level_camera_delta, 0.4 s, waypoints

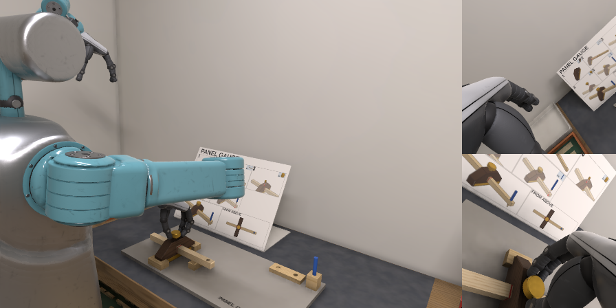R -148 461 917, 0 100 0, 85 0 52, 25, tips 6 25 123, 25 63 125, 8 68 126. L -425 19 1078, 0 100 0, -61 0 -79, 96, tips 15 12 123, 21 -106 124, 4 -106 125. Base. Camera 553, 1 23 97, 100 -4 0

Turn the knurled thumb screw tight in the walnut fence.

R500500499500419501512t508496501i499510500m499505499 L500500499 B500500500
